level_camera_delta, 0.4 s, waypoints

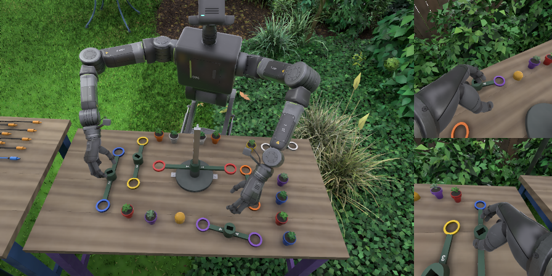R -350 930 638, 50 85 -18, -33 0 -94, 58, tips 15 10 124, 24 83 125, 6 83 125, -10 40 66, -22 39 60. L 157 879 485, -52 85 9, 17 0 99, 58, tips 15 -10 124, 24 -83 125, 6 -83 125, -10 -40 66, -22 -40 59. Base. Camera 998, 5 74 67, 100 -7 0

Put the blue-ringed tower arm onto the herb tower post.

R499515499500500500495t500504500i500498500m500498500r500500500l500500500 L499500500500500500499i500500500l500500500
